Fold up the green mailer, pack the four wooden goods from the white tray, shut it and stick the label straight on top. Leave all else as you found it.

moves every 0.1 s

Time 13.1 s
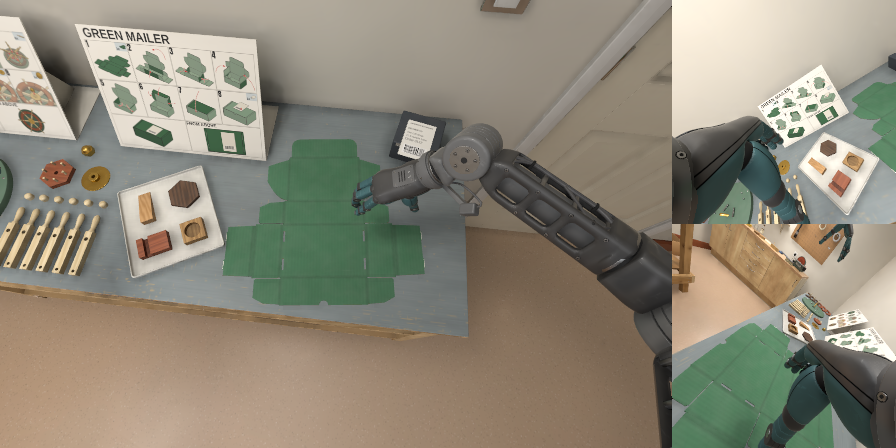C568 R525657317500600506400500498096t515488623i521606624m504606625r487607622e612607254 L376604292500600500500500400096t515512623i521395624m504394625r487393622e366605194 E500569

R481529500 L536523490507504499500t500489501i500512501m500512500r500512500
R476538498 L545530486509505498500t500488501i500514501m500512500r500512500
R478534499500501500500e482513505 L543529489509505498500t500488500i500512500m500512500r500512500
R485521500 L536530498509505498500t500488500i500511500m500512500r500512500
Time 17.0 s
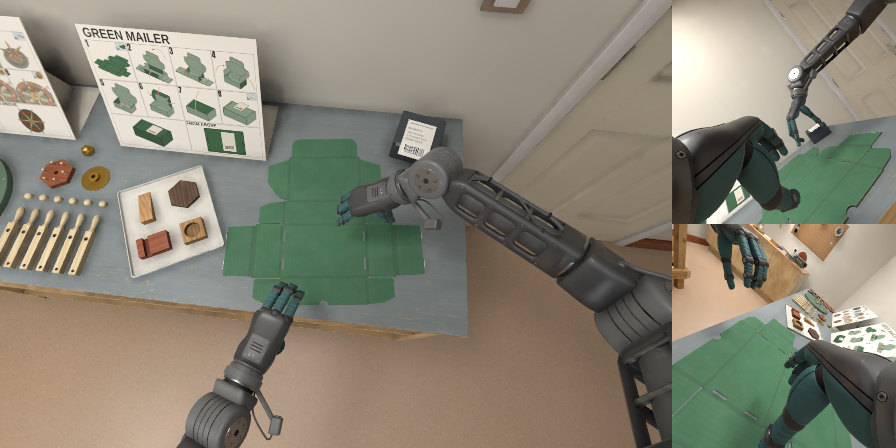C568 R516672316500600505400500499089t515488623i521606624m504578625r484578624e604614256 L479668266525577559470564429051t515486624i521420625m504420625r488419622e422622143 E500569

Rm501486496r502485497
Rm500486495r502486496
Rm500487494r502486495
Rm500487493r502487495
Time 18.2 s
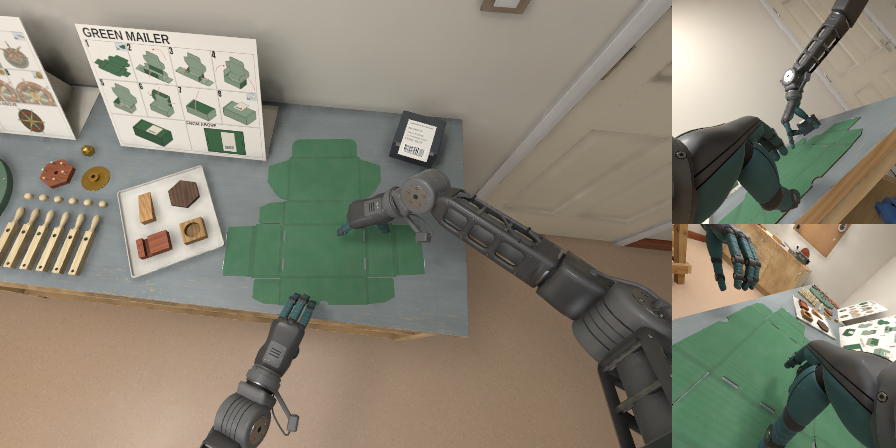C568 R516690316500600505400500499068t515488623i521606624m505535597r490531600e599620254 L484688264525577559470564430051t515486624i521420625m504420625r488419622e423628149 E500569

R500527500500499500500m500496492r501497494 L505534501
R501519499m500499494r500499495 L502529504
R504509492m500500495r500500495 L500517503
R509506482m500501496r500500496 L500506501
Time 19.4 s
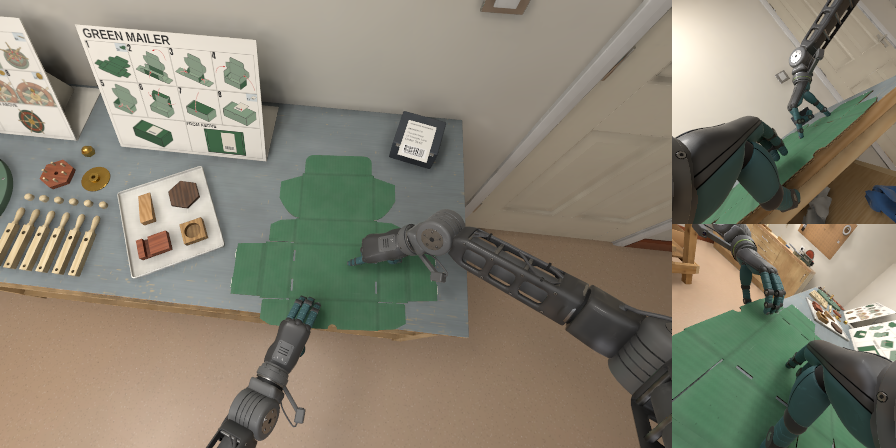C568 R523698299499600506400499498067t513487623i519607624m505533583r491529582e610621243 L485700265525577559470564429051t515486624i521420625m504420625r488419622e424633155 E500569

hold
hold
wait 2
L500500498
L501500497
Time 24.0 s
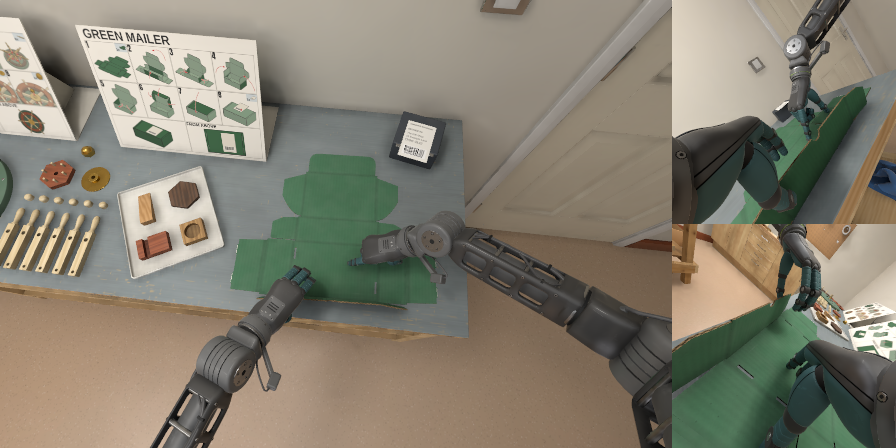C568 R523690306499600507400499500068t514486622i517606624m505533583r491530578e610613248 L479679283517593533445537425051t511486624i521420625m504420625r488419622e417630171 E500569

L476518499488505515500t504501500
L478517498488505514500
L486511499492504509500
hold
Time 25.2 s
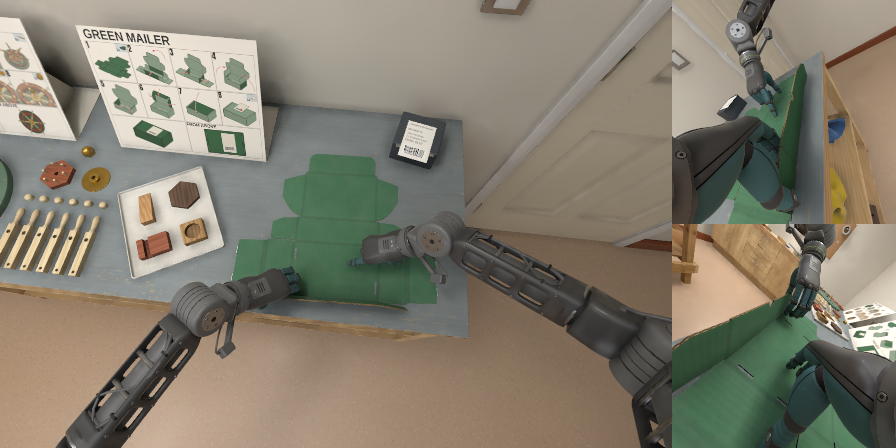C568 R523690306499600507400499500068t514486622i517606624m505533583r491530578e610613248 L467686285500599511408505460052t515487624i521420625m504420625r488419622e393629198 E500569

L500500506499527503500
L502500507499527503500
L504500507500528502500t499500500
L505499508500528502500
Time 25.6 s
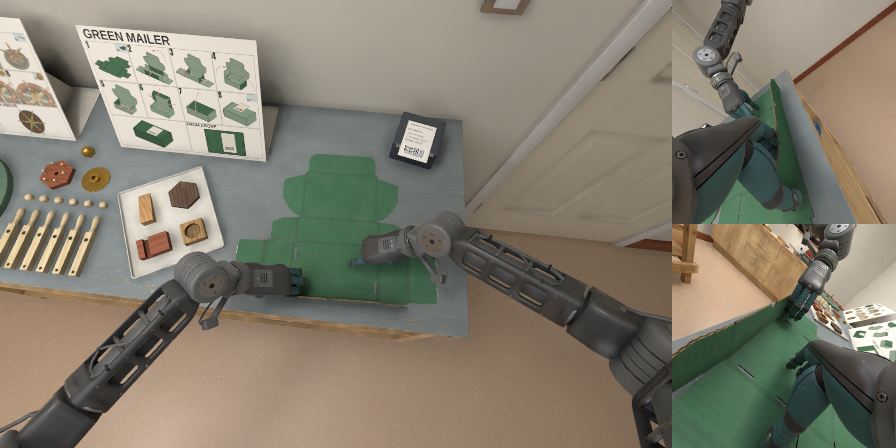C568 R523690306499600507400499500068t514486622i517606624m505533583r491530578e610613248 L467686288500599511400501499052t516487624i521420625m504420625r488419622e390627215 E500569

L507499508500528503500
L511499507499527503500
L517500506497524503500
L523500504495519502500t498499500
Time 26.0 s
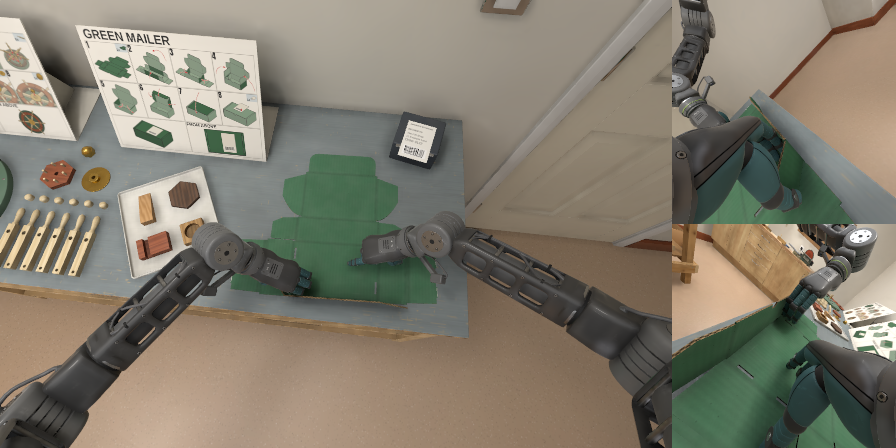C568 R523690306499600507400499500069t514486622i517606624m505533583r491530578e610613248 L471686291500600509407497536052t516487624i521420625m504420625r488419622e395627230 E500569

L530499500493506501500
L534499496492492500500
L533500491495481500500t499498500e519513491
L529501488498475500500
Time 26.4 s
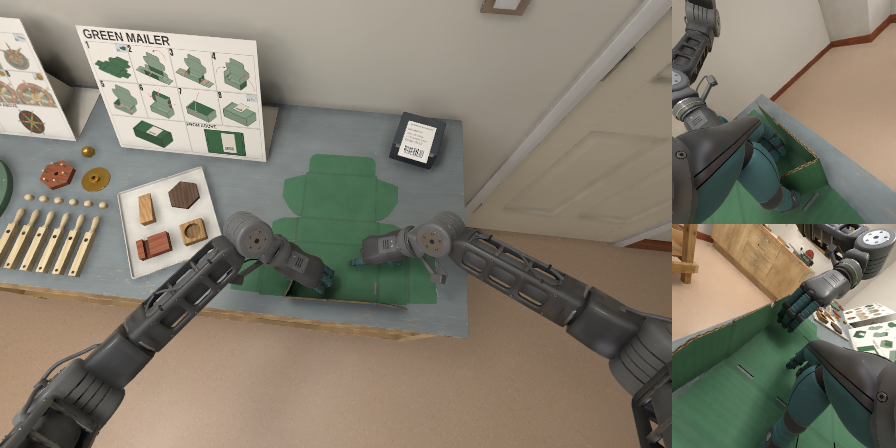C568 R523690306499600507400499500068t514486622i517606624m505533583r491530578e610613248 L484685291499600501405499531053t514488624i521420625m504420625r488419622e404631234 E500569

L522503484500472499500
L516503485500473499500
L509502488500483499500t501497500
Lt502497500
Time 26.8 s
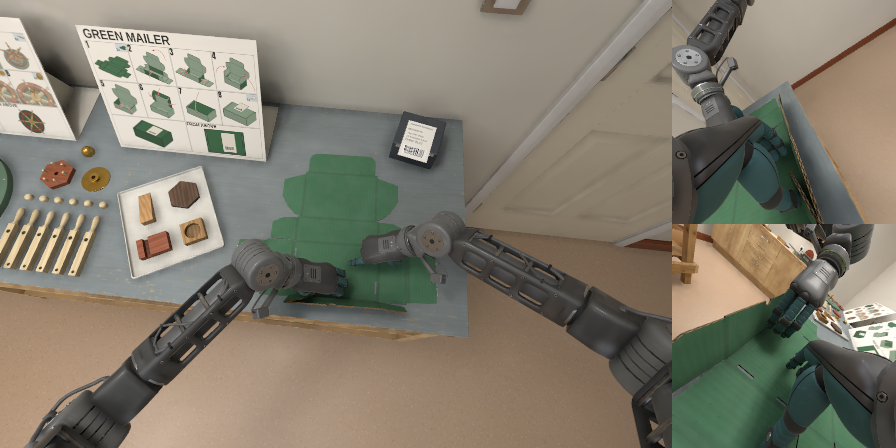C568 R523690306499600506400499500068t513486622i517606624m505533583r491530578e610613248 L491686286500600500400500497052t513487624i521420625m504420625r488419622e406635224 E500569

hold
Lt502499500
Lt502499500
L499498498t502500500
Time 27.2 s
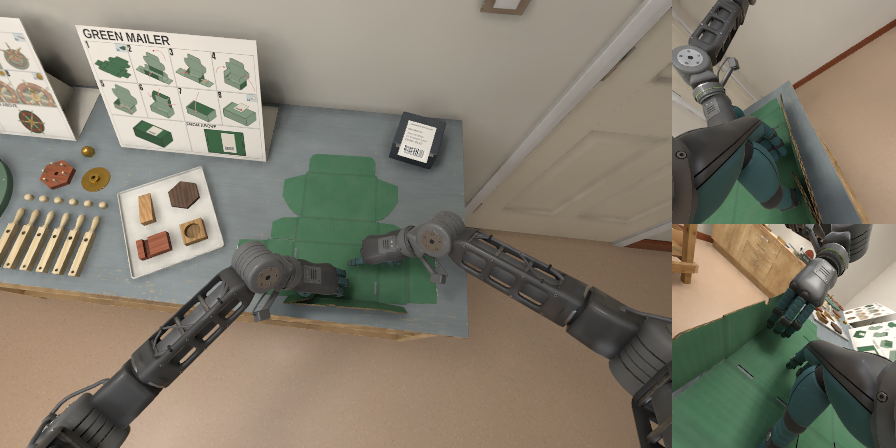C568 R523690306499600507400499500068t514486622i517606624m505533583r491530578e610613248 L491686286500600500400500497051t514485624i521420625m504420625r488419622e405635223 E500569

L499483501t502500500
L498466506
L493459514500498498500t502501500
L486463520501496494500t501501500
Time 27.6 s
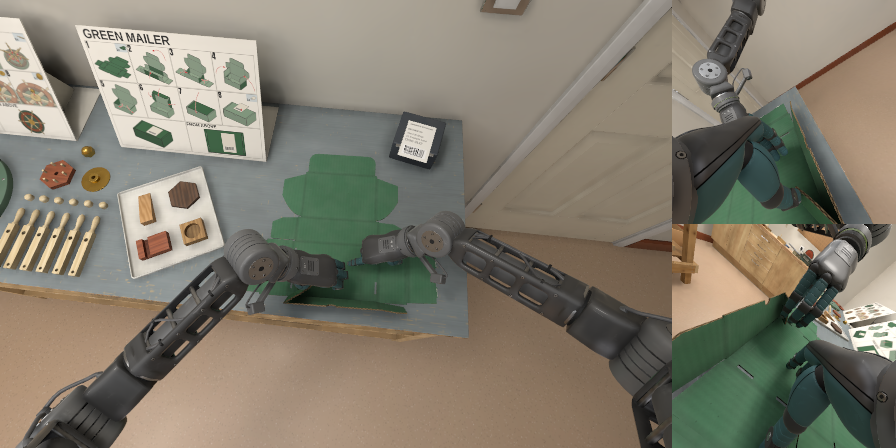C568 R523690306499600507400499500068t514486622i517606624m505533583r491530578e610613248 L490674289501600501400501496051t516486624i521420625m504420625r488419622e404633226 E500569

L475477528502493487500t500501500
L465489536503491482500t499501500e486496488
L460496540503489479500
L461498540504489479500t499500500
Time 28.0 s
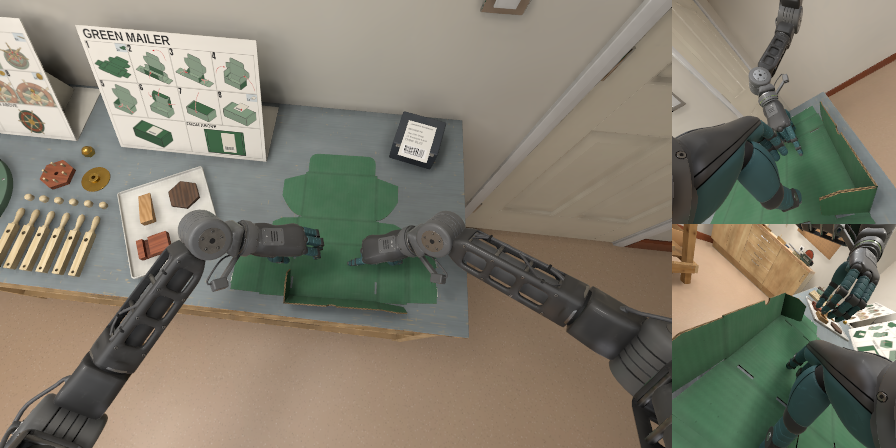C568 R523690306499600507400499500069t514486622i517606624m505533583r491530578e610613248 L479667304524597505404524485052t516487624i521420625m504420625r488419622e398631224 E500569

L462501540504489480500
L465507540503490482500
L472520536502493487500
L480532531502497494500
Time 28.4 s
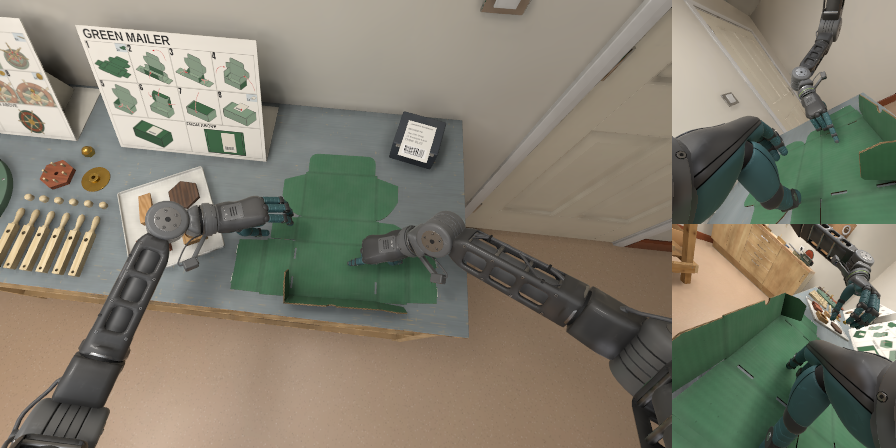C568 R523690306499600507400499500069t514486622i517606624m505533583r491530578e610613248 L465670321546588514416548474052t515487624i521420625m504420625r488419622e401632225 E500569

L488537523501499498500
L493534516
L497529506
L499522501
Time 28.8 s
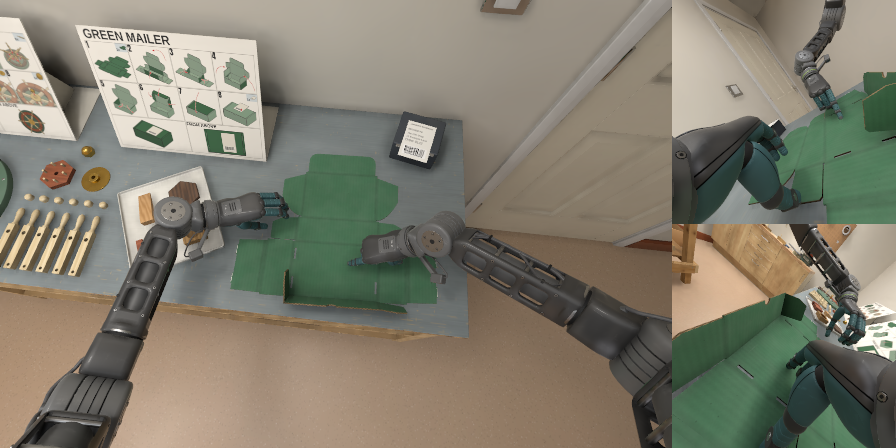C568 R523690306499600507400499500069t514486622i517606624m505533583r491530578e610613248 L462683329548586515418550474052t515487624i521420625m504420625r488419622e408633233 E500569

L500513498
hold
hold
hold
hold
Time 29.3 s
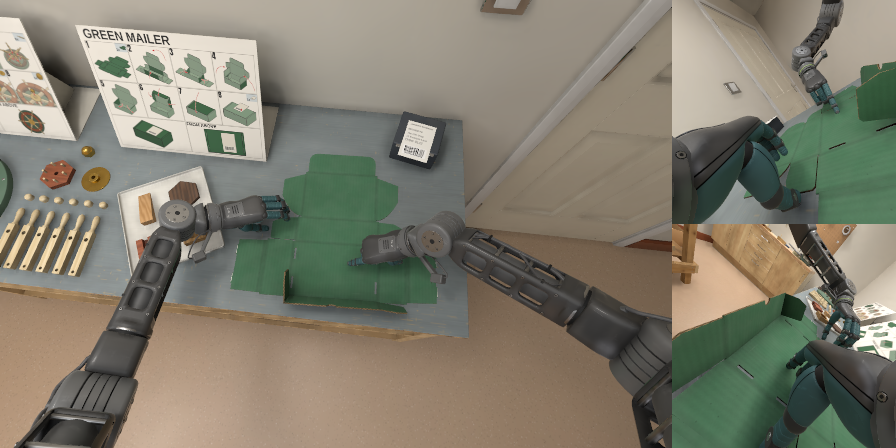C568 R523690306499600507400499500069t514486622i517606624m505533583r491530578e610613248 L462686329547587516417550474052t515487624i521420625m504420625r488419622e409633233 E500569

hold
L499501498
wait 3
L500502498
L500503499
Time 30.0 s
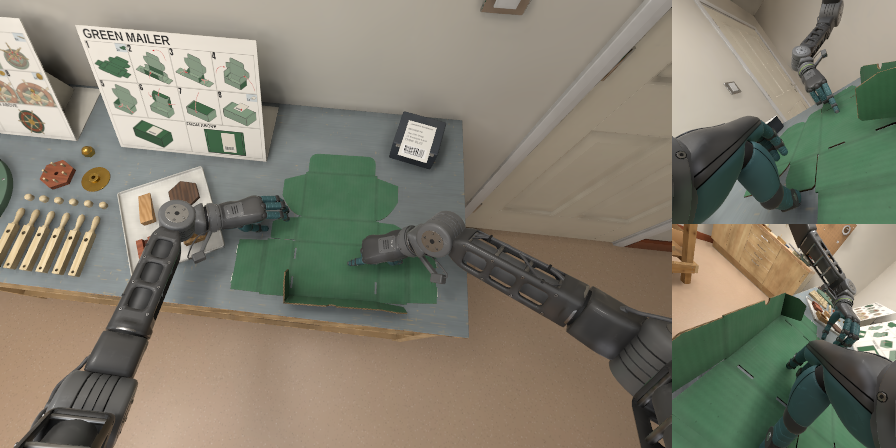C568 R523690306499600507400499500069t514486622i517606624m505533583r491530578e610613248 L461687329547587516417550474051t515486624i521420625m504420625r488419622e409633233 E500569

L501503499
L501503499
hold
Lt499501500
L503504497t499502500
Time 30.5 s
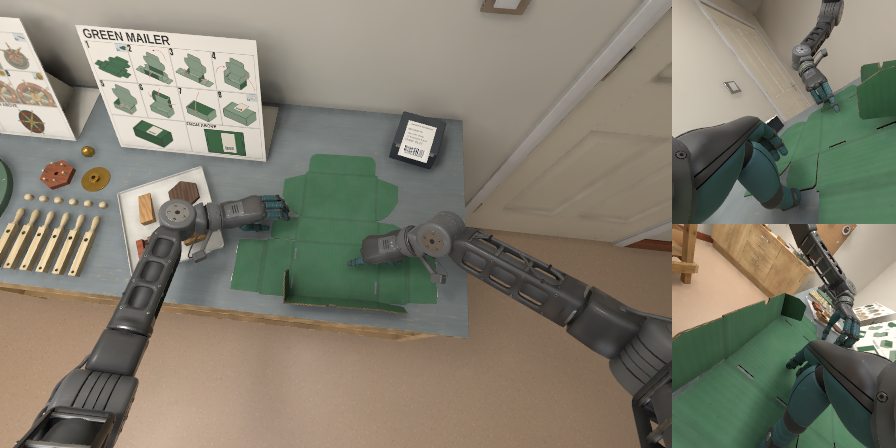C568 R523690306499600507400499500069t514486622i517606624m505533583r491530578e610613248 L461687329547587516417550474051t516485624i521420625m504420625r488419622e409633234 E500569

L507503497
L510503496
L512504496t499502500
L511504496
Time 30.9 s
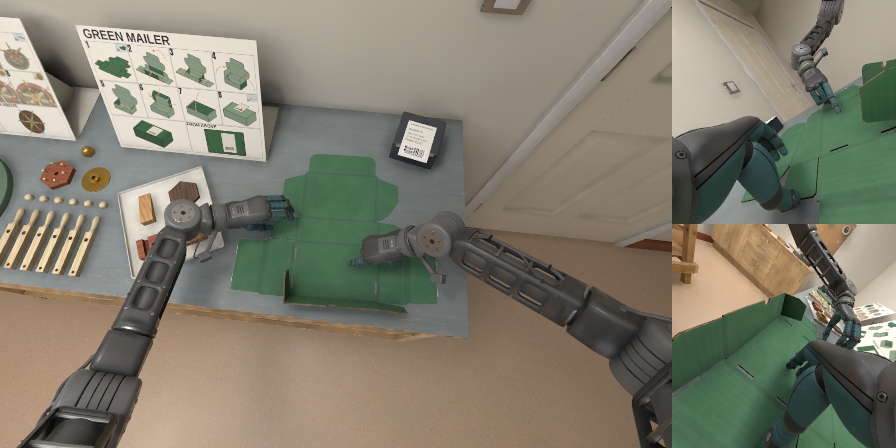C568 R523690306499600507400499500069t514486622i517606624m505533583r491530578e610613248 L465687329547587516417550474053t514487624i521420625m504420625r488419622e410634234 E500569

L511504496
L510505496t501500501
L508505496t502498501
Lt503495501
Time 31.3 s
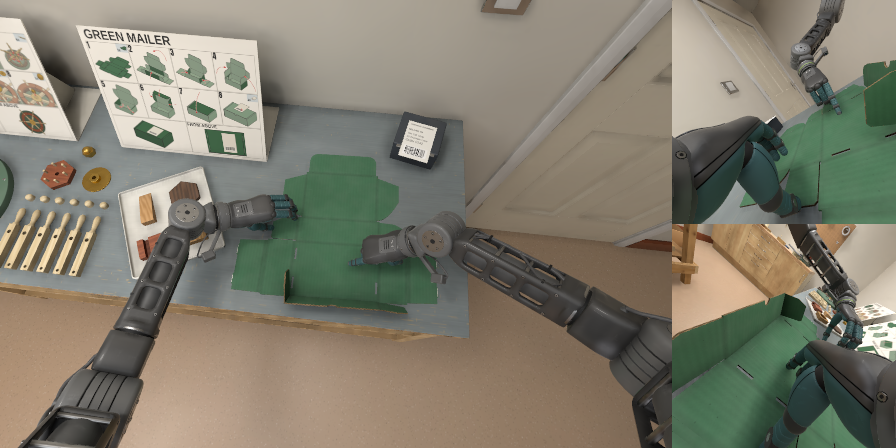C568 R523690306499600506400499500069t514485622i517605624m505533583r491530578e610613248 L466686329546587516417549474058t512493624i521420625m504420625r488419622e410634233 E500569

Lt503493501
Lt504492500
Lt504491500
Lt505490500
L505502495t505489500
L503494496500500496500t506488500
L504485496500500495500
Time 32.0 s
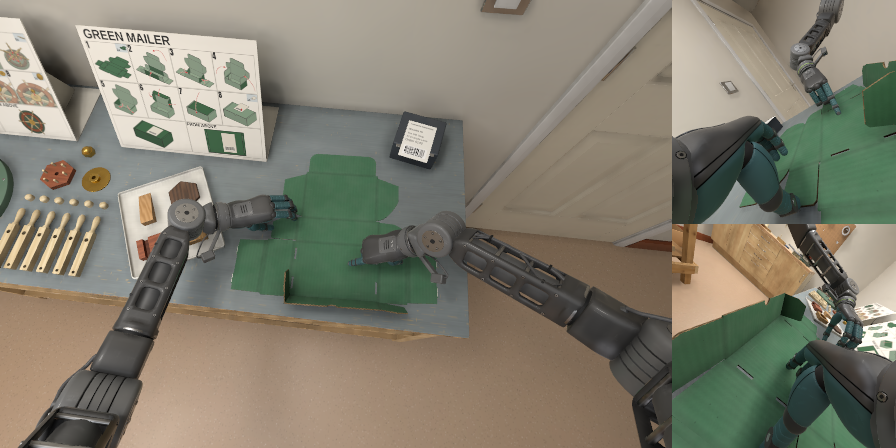C568 R523690306499600506400499500069t514485622i517605624m505533583r491530578e610613248 L466685329547587516417549474057t512492624i521420625m504420625r488419622e410634233 E500569

L508478496500500494500t507486500
L517476495500500496500t507486500
L528476495499500500500t508485500
L521484496
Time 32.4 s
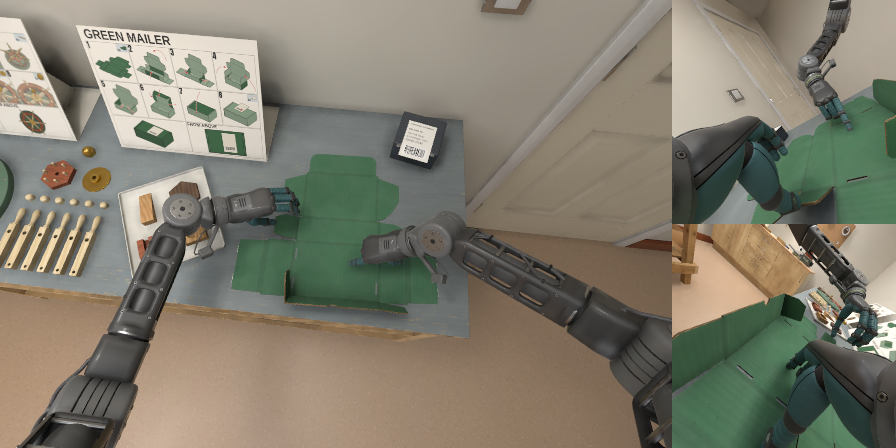C568 R523690306499600506400499500069t514485622i517605624m505533583r491530578e610613248 L470674329548586516418551474056t513491625i521420625m504420625r488419622e409634232 E500569

L498496497t508484499
L478512497
L473521499t501500499
L481528499499500501500t496508500
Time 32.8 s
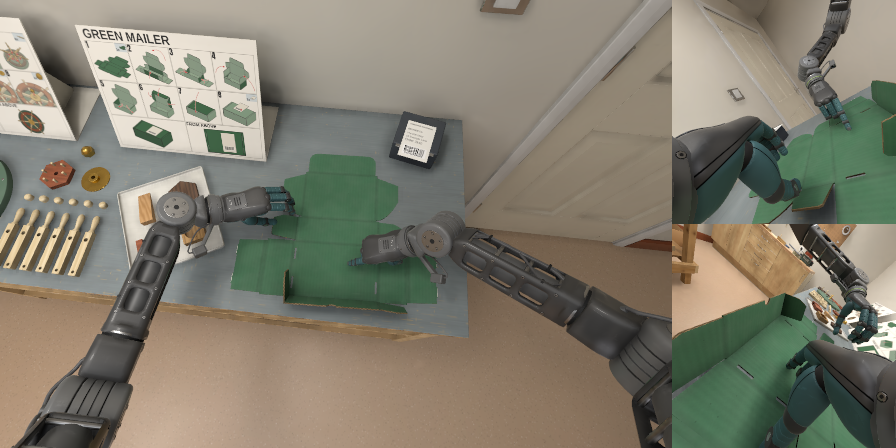C568 R523690306499600506400499500069t514486622i518606624m505533583r491530578e610613248 L465677329549586516418551474041t520476624i521420625m504420625r488419622e407633232 E500569

L489530499t495510501
L495524499t496508501
Lt498505500
L500503498
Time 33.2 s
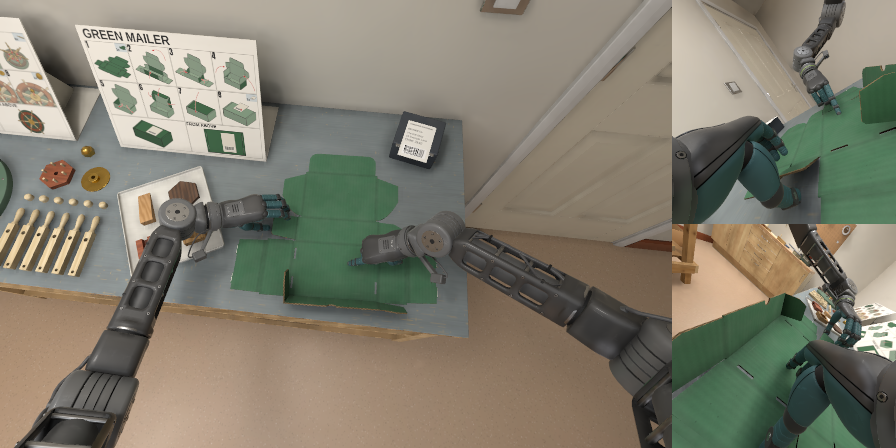C568 R523690306499600507400499500069t514486622i518606624m505533583r491530578e610613248 L462686329548587515418550473051t516486625i521420625m504420625r488419622e409634233 E500569

hold
hold
L510500498500500499500
L521497497501500498500
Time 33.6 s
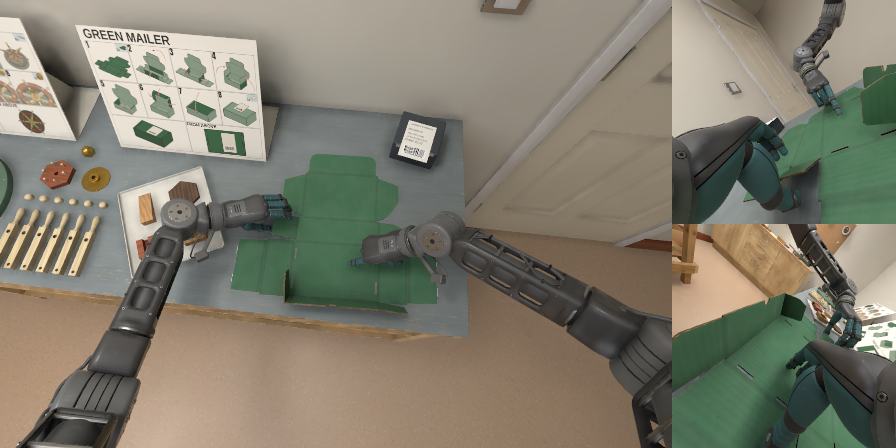C568 R523690306499600506400499500069t514486622i518606624m505533583r491530578e610613248 L465685329548586515418551473052t515487624i521420625m504420625r488419622e409634233 E500569

L527486496
L527476496500500501500
L533477497499500504500
L540487496498500506500
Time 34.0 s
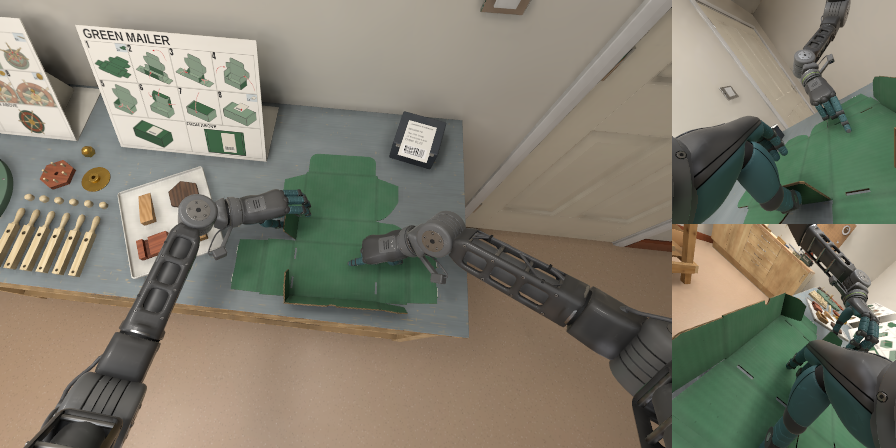C568 R523690306499600506400499500069t514486622i518606624m505533583r491530578e610613248 L477677328546588515416548473053t515488624i521420625m504420625r488419622e411635232 E500569

L543500496498500504500
L541512496t500498500
L531523495500500499500
L519526496t500497500
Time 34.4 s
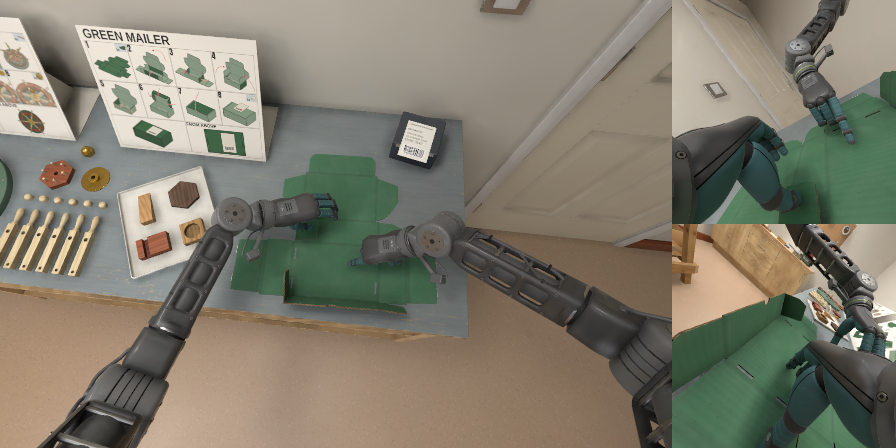C568 R523690306499600506400499500069t514486622i518606624m505533583r491530578e610613248 L492683327544589514416546473053t515487624i521420625m504420625r488419622e418636234 E500569

L508519497t500497501
hold
hold
L501506496500500499500
Lt499501500
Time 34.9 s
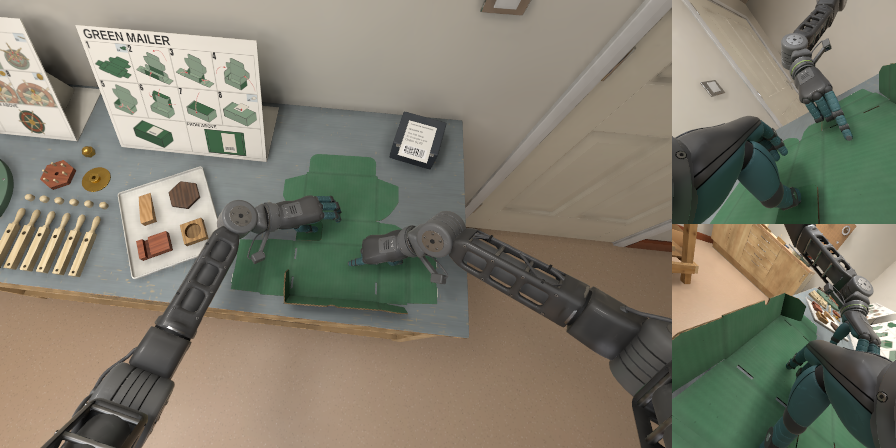C568 R523690306499600506400499500069t514485622i518606624m505533583r491530578e610613248 L493684327544589514416546473050t515485625i521420625m504420625r488419622e420637235 E500569

L500504497
L494493497500500500500
L484481498t499502500
L471477500500500500500t500502500
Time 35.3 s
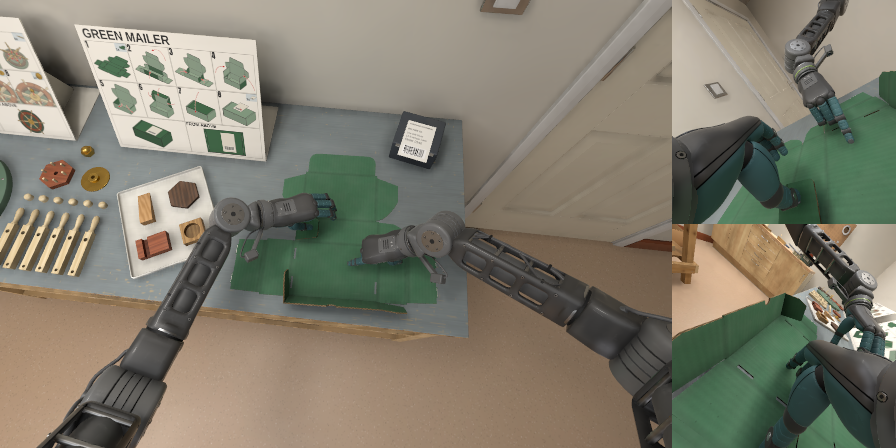C568 R523690306499600506400499500069t514486622i518606624m505533583r491530578e610613248 L489679328543589515415546473051t515486625i521420625m504420625r488419622e418636234 E500569

L463483500499501501500
L469491490498506507500
L479495481496511514500
L492499473495514519500
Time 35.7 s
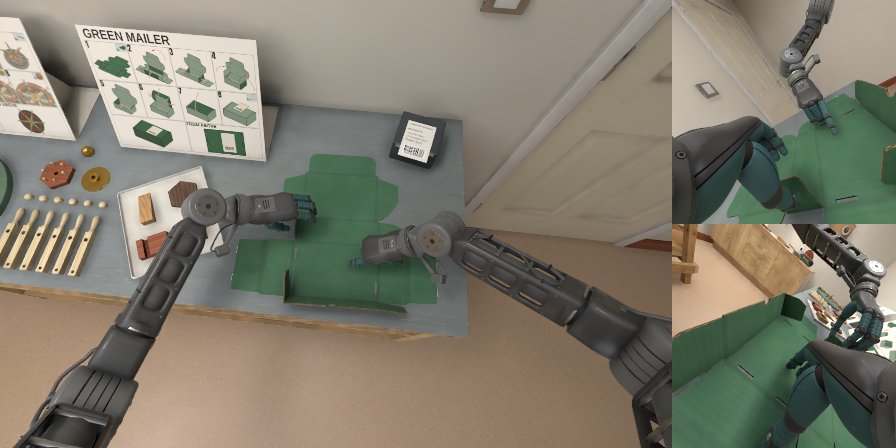C568 R523690306499600506400499500069t514486622i518606624m505533583r491530578e610613248 L477676323532594507408533480052t515487625i521420625m504420625r488419622e408633234 E500569

L498500470495516522500
L501501467495517523500
L501503468494516522500
L502515470495513517500
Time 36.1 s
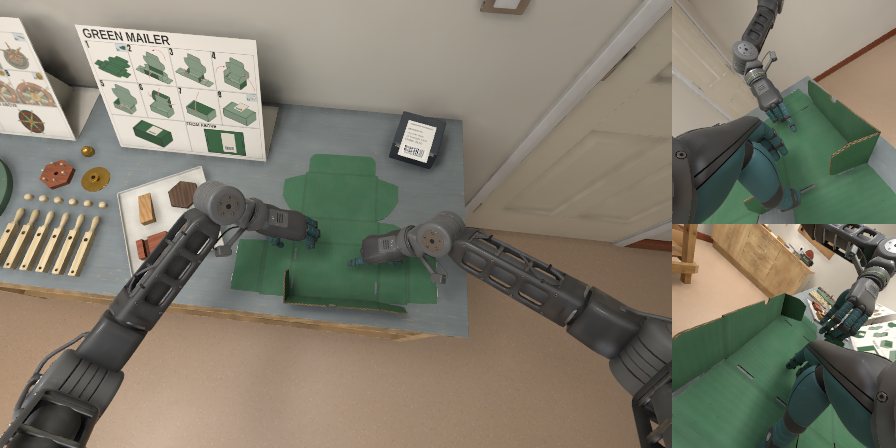C568 R523690306499600506400499500069t514486622i518606624m505533583r491530578e610613248 L476677310502600497400502502052t515487625i521420625m504420625r488419622e403629239 E500569

L504524475497509511500
L503519484498504505500
L502507493499501502500
L500501499
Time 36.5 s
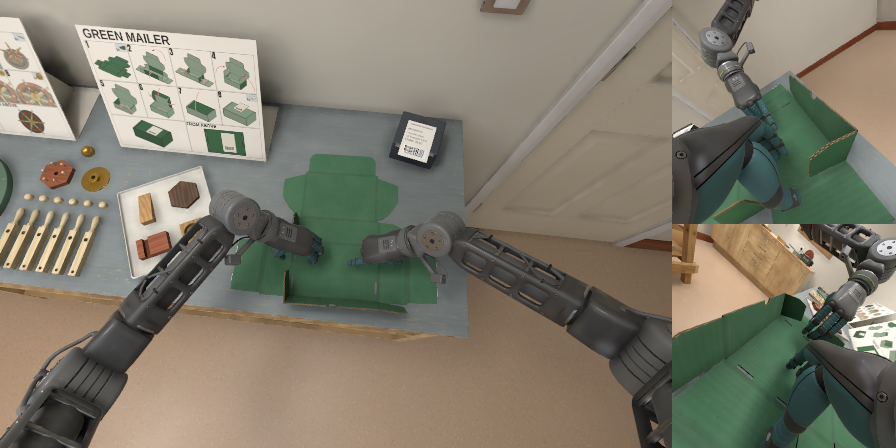C568 R523690306499600506400499500069t514486622i518606624m505533583r491530578e610613248 L477683305494600495400494507052t515487625i521420625m504420625r488419622e404629240 E500569

hold
R503510492t501507502i503494502m500510519r498509519 L500501498
R503494492t501514502i503488501m499548542r496550543
R503476493t502518502i504487501
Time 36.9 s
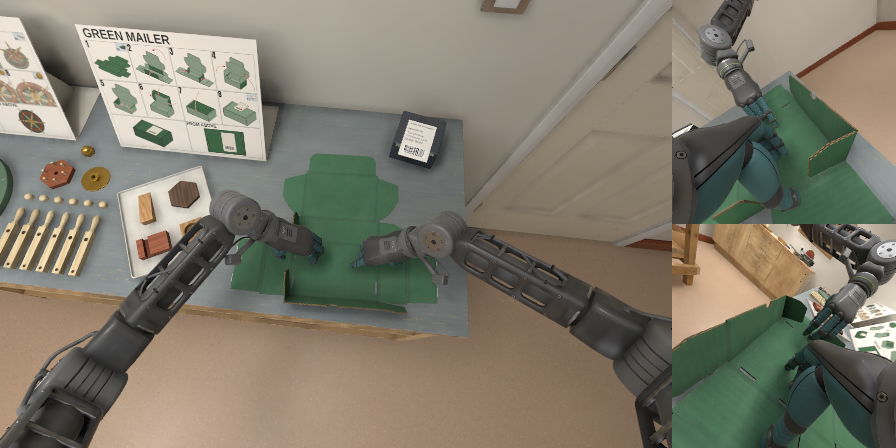C568 R524696297500600505400500498067t514495624i520597626m505556616r489554612e611620242 L477691298494600495400495506052t515487625i521420625m504420625r488419622e405637232 E500569

R502460498t502515501i502489500r498540521
R500454501500501500500t500512500i501490499 L500501501
R500459492502507501500t500503500i500499500m500502500 L500510501
R501466482504514502500t500515499i500491500m500496499 L500519499
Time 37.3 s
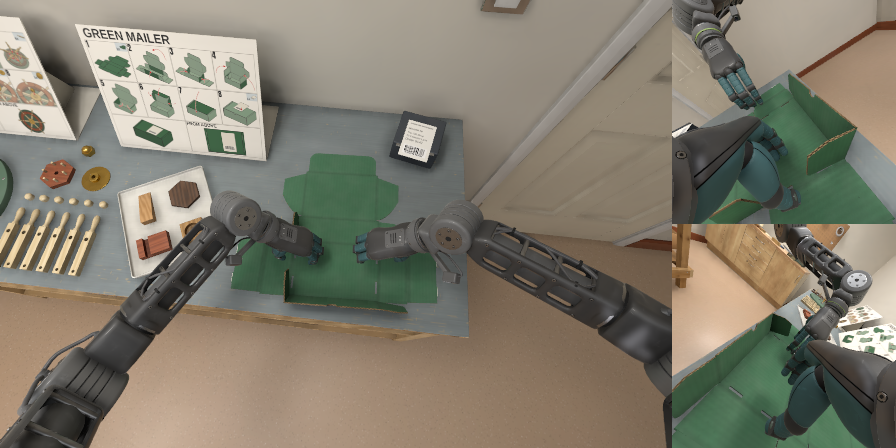C568 R524678295499600508400499505062t515507624i521589625m504580625r487581621e617615241 L477693298494600495400495506052t515487625i521420625m504420625r488419622e405637232 E500569

R501479473506521504500t500506500m500500501 L501524499
R500491469507525505500i500495500m500501501 L500523500
R499498467507526505500i500497500 L500515500
R499498467507526505500t500499500 L497512499500500501500m499497502
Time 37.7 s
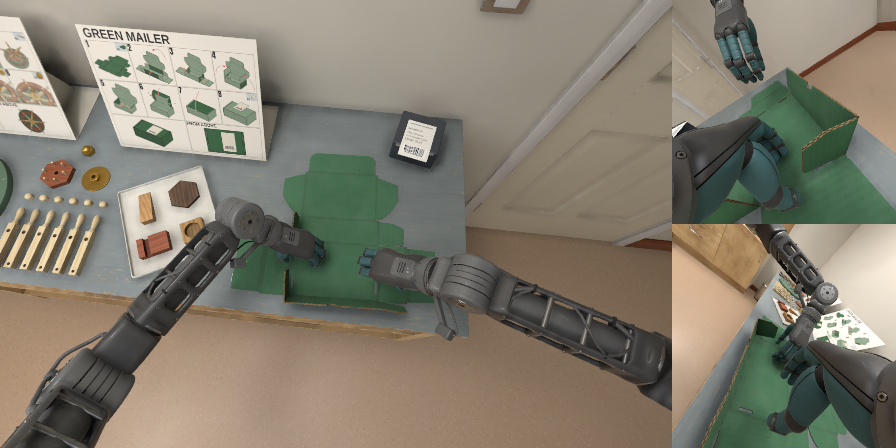C568 R524674283497598518408491538052t515514624i521582625m504580626r487581621e626613227 L478698298497600495400497507050t515487625i522422624m505423623r488419622e407638232 E500569

R500498468508527505500i500498500 Li499498501
R500498467508527505500 Lm499495503
R499499468508528505500 Li499497502
R500502470508527505500 Lm499494503
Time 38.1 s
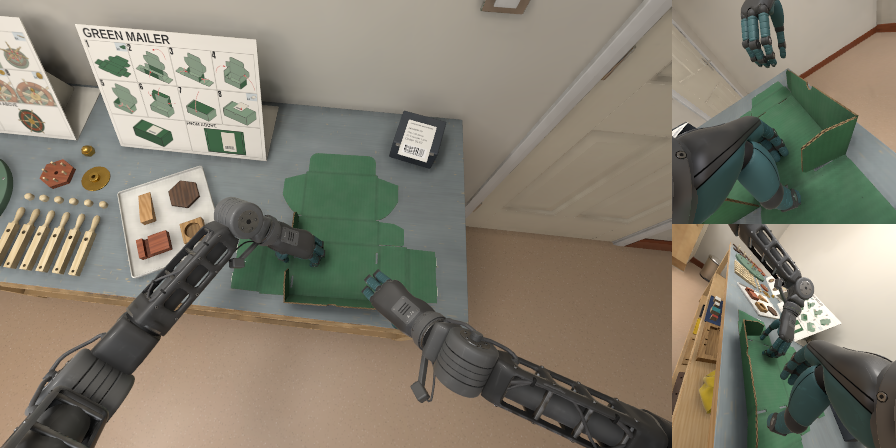C568 R524673271499596529430478569052t515514624i521580625m504580626r487581621e625620205 L478698298498600495400498507050t515487625i522422625m504422624r488419622e407638232 E500569

R501512480507522503500e481518453 Li498496501
R502524492505515502500 Lm499493503
R501531503503508501500 Lm499493503
R501533508 Li498496501
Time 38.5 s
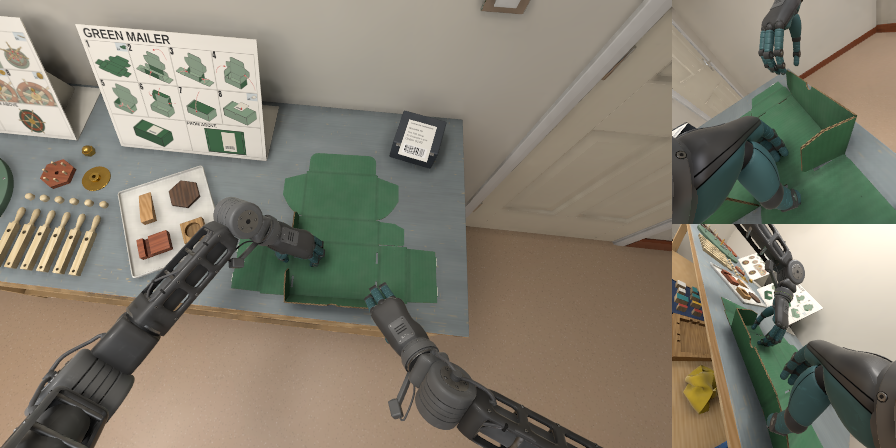C568 R524683268501594534445472579052t515514624i521580625m504580626r487581621e618627190 L478698298498600495400498507050t515487625i521421626m504422624r488419622e407638232 E500569

R502532511 Lm499492503
R502531511 Li498495500
R501520507 Lm499491503
R501508503
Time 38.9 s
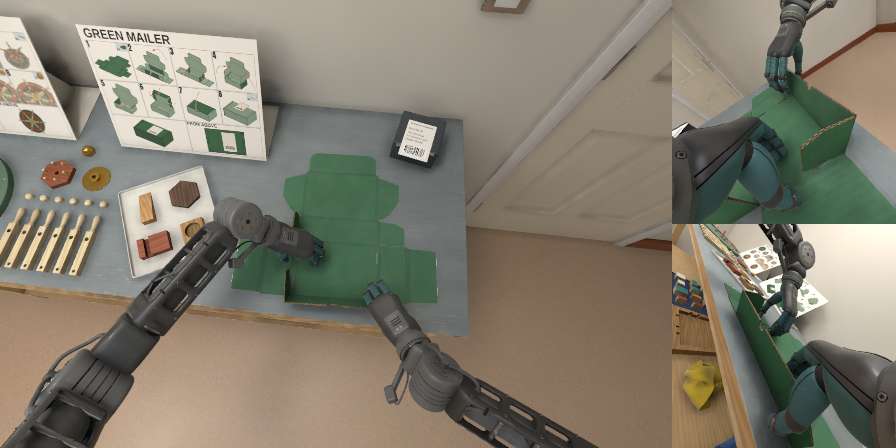C568 R525693272502594535445472579052t515514624i521580625m504580626r487581621e614631191 L478697298498600495400498507051t515487625i521419626m505421625r488419622e407638232 E500569

Lm498491503
Lm498490503
hold
Li500497500m498489503
hold
R502500499 Lm497489503
Li500498500
R502500500 Lm497488504
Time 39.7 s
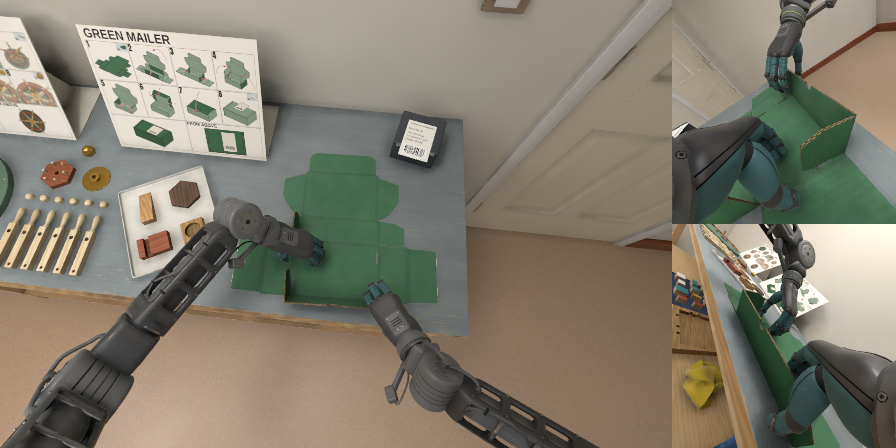C568 R525693272502594534445472579052t515514624i521580625m504580626r487581621e614631191 L478698298498600496400498507052t515487625i520419625m504421624r488419622e407638232 E500569

hold
hold
R505499504492491498500 Li501499501m497487504
R508498508485483496500
R512496513483478495500 Li501500500m497487504
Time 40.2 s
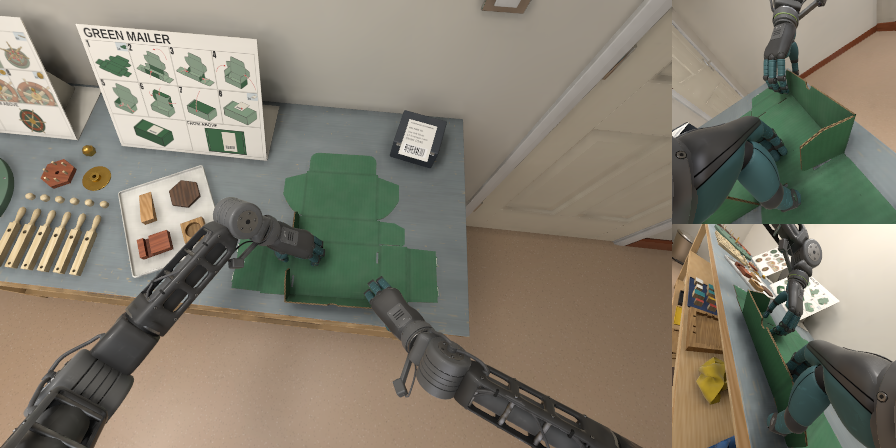C568 R526693274501597525436481574052t515514624i521580625m504580626r487581621e619627201 L478697299498600496400498507052t515487625i521419626m504420625r488419622e407638232 E500569

R509497508484476495500
R507498507489474496500
R505498506495472497500 Li500501500
R502499506498471497500 Lm499490504
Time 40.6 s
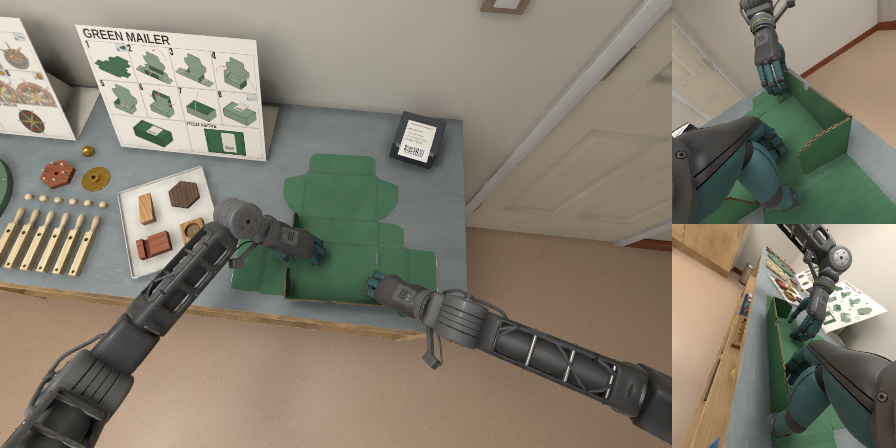C568 R529692276501599511412496548052t515513624i521580625m504580626r487581621e626616221 L478697299498600496400498507054t515487625i521418625m503418625r488419622e407638231 E500569

R501499509499471497500
R499499510499471497500
R498499510499471497500 L498513496m499491504
R495499510499471497500 Lm500491504
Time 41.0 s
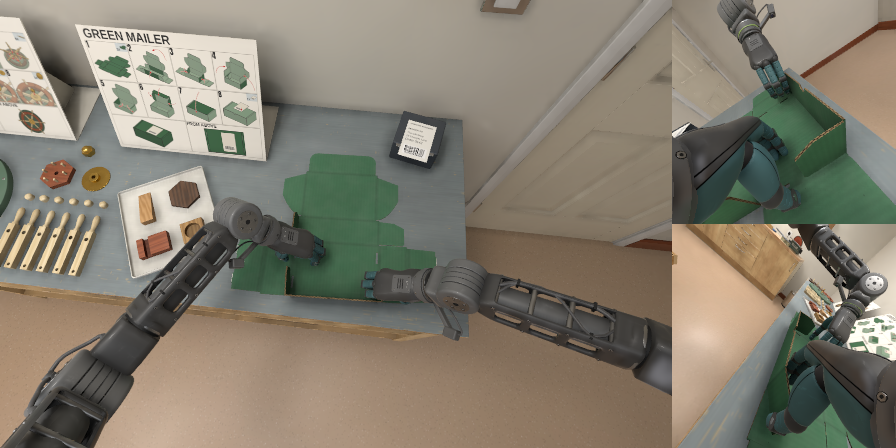C568 R528692279502599510400501509052t516513624i521580625m504580626r487581621e625610235 L478697299498600497400498507053t515487625i521420625m503418625r488419622e407638231 E500569

R492499511499471498500t498500500 Lm500492504
R486499510498473498500
R480499509496477499500
R471499506493490500500t498500500
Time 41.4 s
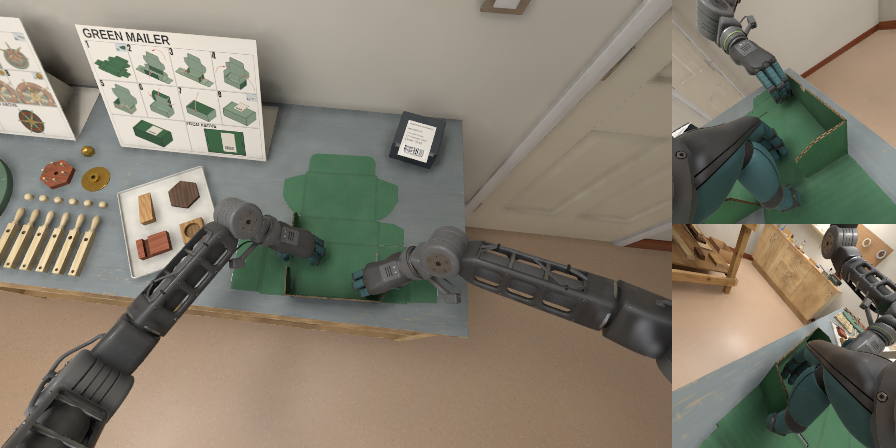C568 R523691284501600508404503472053t515513624i521580625m504580626r487581621e616611247 L478697299498600497400498507053t515487625i521420625m504419625r488419622e407638231 E500569

R466499503492505501500e475510519
R466500497494518500500
R470501493498525500500
R475502488500528500500 Lm500492504
